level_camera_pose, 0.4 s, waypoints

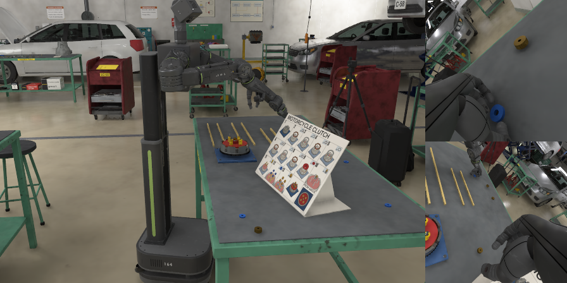R 183 366 1636, 0 100 0, 75 0 66, 15, tips 13 20 104, 13 58 105, 5 36 62, -8 34 55, -18 33 50. L 485 661 2267, 0 100 -1, -98 0 -19, 20, tips 13 -16 90, 14 -62 91, 5 -37 63, -8 -34 56, -18 -33 50. Base. Camera 1504, 0 31 95, 100 0 0
R546592659500600500575500566015t500500500i500500500m500500500r500500500l500500500 L621665817500600499402500481020t500500500i500500500m500500500r500500500l500500500 B500500500

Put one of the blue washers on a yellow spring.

R546591659500600501575500566015 L621665817499600500402500481012t501495500i500507501l501500499
